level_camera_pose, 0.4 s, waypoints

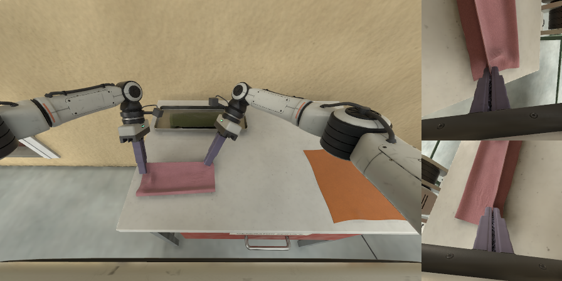R -10 501 298, -45 71 -54, -20 52 83, 2. L -235 505 268, 5 82 -57, 5 -57 -82, 2. Base. Head 0 52. Camera 1331, 0 79 62, 100 0 0
R497625324455571446480552583002 L441626317505582443505443418002 B500500500 E500500

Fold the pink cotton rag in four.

R498626325456571446481552583000 L441626317505582443505443418000 B501500500 E500501
